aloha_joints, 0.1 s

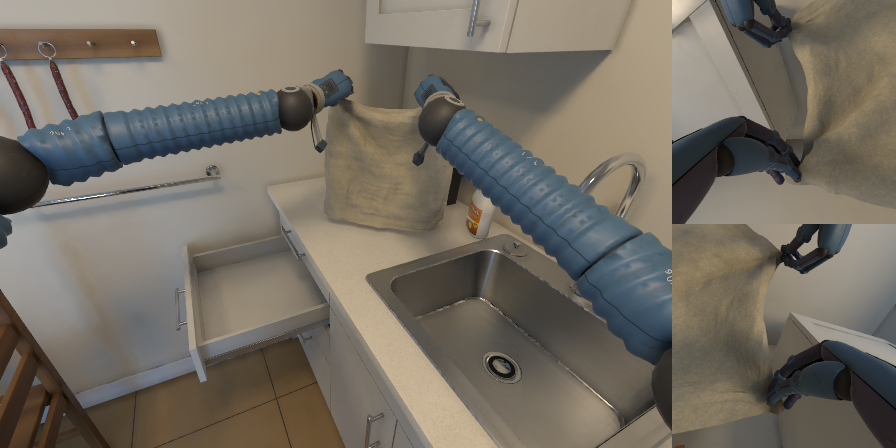R joints 109 26 -81 70 16 -37 17, 1097 -126 1300, 90 -35 -26, 43 73 53, 0, tips 15 36 144, 23 47 142, 6 49 142, -11 43 138. L joints 123 28 -106 71 15 -33 41, 1097 161 1301, 90 35 -26, -44 71 -55, 0, tips 15 -36 143, 23 -50 142, 6 -48 142, -10 -44 137. Torso joints 246. Camera 241 -167 1457, 80 31 -51, 36 -93 0
[2.154, 0.481, -1.854, 1.245, 0.262, -0.569, 0.721, 0.00, 0.015, -0.036, 0.143, 0.023, -0.050, 0.142, 0.006, -0.048, 0.142, -0.010, -0.044, 0.137, 1.909, 0.449, -1.415, 1.230, 0.281, -0.654, 0.298, 0.00, 0.015, 0.036, 0.144, 0.023, 0.047, 0.142, 0.006, 0.049, 0.142, -0.011, 0.043, 0.138, 0.246]

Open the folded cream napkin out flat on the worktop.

[2.154, 0.480, -1.854, 1.244, 0.262, -0.568, 0.721, 0.00, 0.016, -0.042, 0.143, 0.022, -0.047, 0.140, 0.006, -0.046, 0.141, -0.010, -0.044, 0.137, 1.911, 0.449, -1.415, 1.229, 0.284, -0.653, 0.296, 0.00, 0.016, 0.042, 0.143, 0.023, 0.045, 0.141, 0.006, 0.047, 0.142, -0.011, 0.043, 0.138, 0.246]
